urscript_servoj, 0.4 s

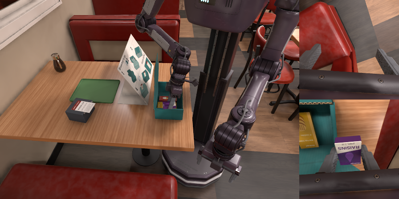R joints -6 35 -72 112 46 -73 86, 251 -102 148, 28 -9 -96, 80 58 18, 44. L joints 3 0 0 86 -7 -90 7, 468 217 164, 0 0 -100, 0 100 0, 110. Torso joints 944. Base. Camera 847 229 835, -57 -44 -69, -58 81 -4
servoj([-0.0991, 0.6102, -1.2615, 1.9563, 0.8071, -1.2697, 1.5017]) # right
rq_move(153) # right
servoj([0.0567, 0.0008, 0.0025, 1.5066, -0.1243, -1.5634, 0.1216]) # left
rq_move(0) # left
set_torso([0.944])
set_base([0.000, 0.000, 0.0000])

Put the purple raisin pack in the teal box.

servoj([-0.0176, 0.6823, -1.5630, 1.9002, 1.0889, -1.3835, 1.5605]) # right
rq_move(165) # right
servoj([0.0542, 0.0009, 0.0025, 1.5102, -0.1243, -1.5635, 0.1217]) # left
set_base([0.000, 0.000, 0.0001])
